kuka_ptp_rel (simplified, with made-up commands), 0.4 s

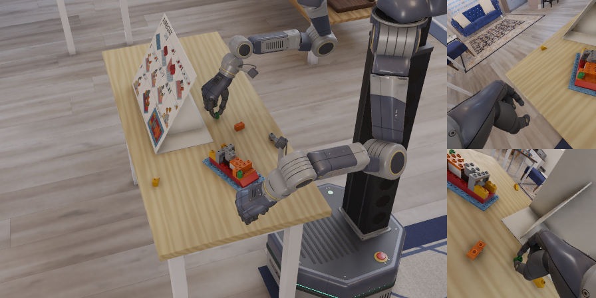R joints -43 -22 47 109 27 -58 -19, 383 -263 26, 0 1 -100, 97 26 0, 2, tips 15 35 124, 17 59 125, 6 44 72, -10 40 63, -21 39 57. L joints 56 31 -41 84 49 -89 -25, 479 270 112, -22 -19 -96, -92 37 13, 11, tips 15 -28 124, 15 -65 125, 6 -43 74, -10 -40 66, -22 -40 59. Torso joints 569. Base. Camera 861 1092 1111, -26 -71 -66, -93 36 -2

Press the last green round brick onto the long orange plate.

R: PTP_REL {A1 -4.17, A2 4.22, A3 7.06, A4 9.94, A5 -1.34, A6 -14.20, A7 1.56}
R: GRIP(0.0)
R: SET_index({index_x -0.4, index_y -1.1, index_z 0.0})
R: SET_middle({middle_x 0.1, middle_y 0.3, middle_z -4.8})
R: SET_ring({ring_x 0.1, ring_y 0.0, ring_z -4.5})
R: SET_little({little_x -0.3, little_y 0.9, little_z -3.3})
L: PTP_REL {A1 -0.01, A2 0.04, A3 0.01, A4 0.05, A5 0.02, A6 -0.06, A7 0.06}
L: GRIP(11.5)
